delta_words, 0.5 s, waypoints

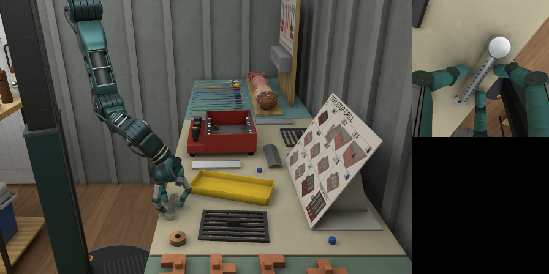R -130 611 934, 0 100 0, -100 0 2, 46, tips 0 -31 152, 27 16 152, -27 16 152. Base. Camera 627, -1 39 92, 100 3 0

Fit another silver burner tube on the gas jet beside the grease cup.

R up 1 close 33t500516497i482490495m517490495 B500500500
